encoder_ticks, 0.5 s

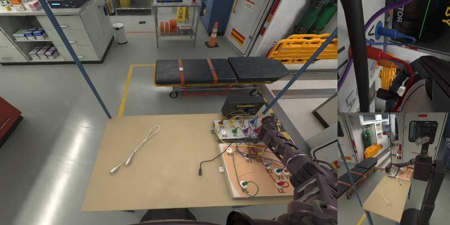R joints 26 50 -44 53 -20 -36 38, 503 -581 929, 2 -83 -56, 100 0 4, 3, tips 14 26 91, 17 46 93, 6 38 53, -9 36 47, -18 35 42. Torso joints 844. Base. Head -2 52. Camera 126 -6 1558, 62 -2 -79, -3 -100 0
2347,2617,1547,2646,1815,1642,2483,3,14,26,91,17,46,93,6,38,53,-9,36,47,-18,35,42,844,0,0,2048,2026,2639

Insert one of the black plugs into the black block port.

2335,2587,1580,2591,1689,1684,2604,0,16,36,87,18,37,87,6,38,53,-9,36,47,-18,35,43,844,0,0,2048,2026,2639
